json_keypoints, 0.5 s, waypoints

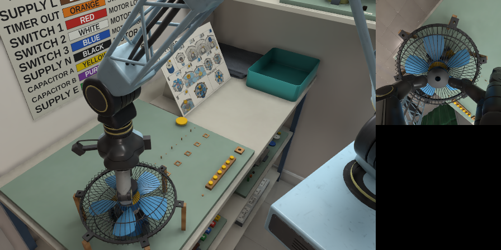R 461 402 187, -1 1 -100, 87 -50 -1, 43, tips 0 -35 158, 30 123 159, 0 31 160, -30 125 157. Base. Camera -1 584 763, 61 -49 -63, -61 -79 2
{"arm": {"points": [461.7, 401.2, 306.6, 433.5, 418.1, 186.9, 488.4, 386.6, 186.3], "thumb": [0.0, -35.4, 158.0], "index": [30.3, 122.7, 158.8], "middle": [0.0, 31.2, 159.7], "ring": [-30.3, 124.9, 156.9]}, "base": [0.0, 0.0, 0.000]}

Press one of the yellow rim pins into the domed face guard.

{"arm": {"points": [462.6, 401.0, 319.7, 428.5, 421.3, 200.1, 495.1, 383.1, 199.3], "thumb": [0.0, -41.3, 164.2], "index": [30.3, 124.3, 157.3], "middle": [0.0, 39.2, 167.9], "ring": [-30.3, 125.2, 156.7]}, "base": [0.2, 0.1, 0.000]}
